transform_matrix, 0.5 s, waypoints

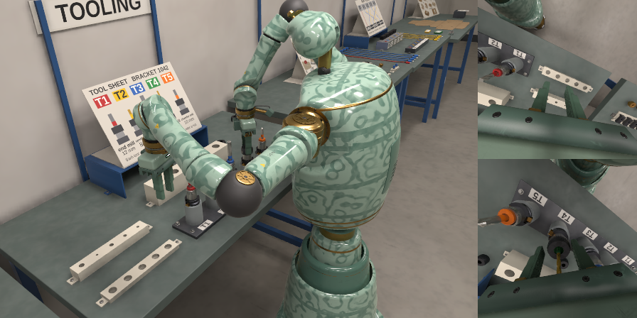R 350 -14 966, 0 0 -100, -57 82 0, 52. L 368 457 1064, 0 0 -100, 0 100 0, 30. Base. Camera -165 1118 1602, 38 -79 -48, -91 -42 -4
right matrix: -0.819 -0.574 0.002 0.350 -0.574 0.819 -0.002 -0.014 0.000 -0.003 -1.000 0.966; gripper: 0.052
left matrix: -1.000 0.004 0.003 0.368 0.004 1.000 0.000 0.457 -0.003 0.000 -1.000 1.064; gripper: 0.030
base: 0.000 0.000 0.000

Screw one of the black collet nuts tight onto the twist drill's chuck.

right matrix: 0.099 -0.995 -0.002 0.349 -0.995 -0.099 -0.006 -0.014 0.006 0.002 -1.000 0.965
left matrix: -1.000 0.004 0.003 0.368 0.004 1.000 0.000 0.456 -0.003 0.000 -1.000 1.064
